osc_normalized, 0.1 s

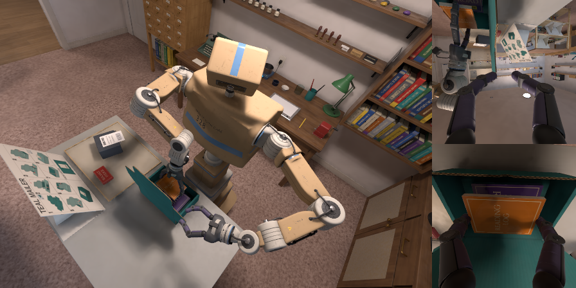R 346 -2 1014, 21 0 -98, -2 100 -1, 118, tips 0 -69 146, 0 66 147. L 447 190 1199, 24 -91 -34, 97 26 0, 26, tips 0 22 146, 0 -21 147. Base. Camera 614 323 1932, -53 -29 -79, -63 76 15

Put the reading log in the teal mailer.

[0.002, -0.003, -0.001, 0.000, 0.000, 0.000, -0.64, 0.000, 0.000, 0.000, 0.000, 0.000, 0.000, 0.000, -0.004, 0.001, 0.000, 0.000, 0.000, 0.58, 0.000, 0.000, 0.000, 0.000, 0.000, 0.000, 0.000, 0.000, 0.000]
